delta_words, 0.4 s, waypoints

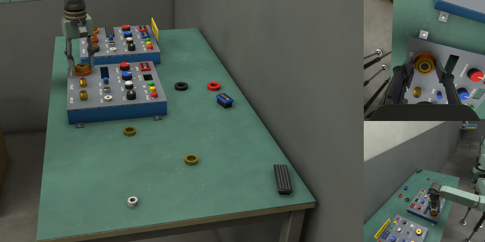R -312 579 1292, 0 100 0, 91 0 42, 49. Base. Camera 664, 0 52 85, 100 -1 0

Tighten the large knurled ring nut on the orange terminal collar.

R right 0 ccw 49 B500500500
